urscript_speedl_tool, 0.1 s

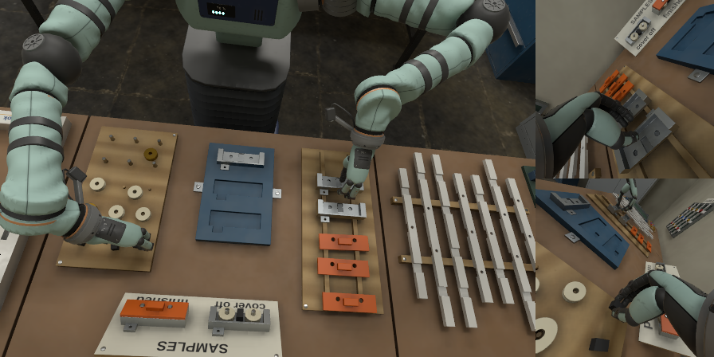R -190 631 153, -1 100 0, 98 1 -21, 8, tips 13 28 104, 20 48 105, 6 49 105. L 239 623 293, 0 100 1, 4 -1 100, 17, tips 13 -25 105, 20 -54 105, 5 -54 106. Camera 677, 10 90 43, 99 -11 0

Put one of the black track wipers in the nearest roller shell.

speedl(in_tool([0.186, 0.105, -0.014, 0.05, -0.02, -0.12]), a=5) # right
rq_move(255) # right
set_thumb([0.000, 0.000, 0.000]) # right
set_index([0.000, 0.000, 0.000]) # right
set_middle([0.000, 0.000, 0.000]) # right
speedl(in_tool([0.000, 0.000, 0.000, 0.00, 0.00, 0.00]), a=5) # left
rq_move(200) # left
set_thumb([0.000, 0.000, 0.000]) # left
set_index([0.000, 0.000, 0.000]) # left
set_middle([0.000, 0.000, 0.000]) # left
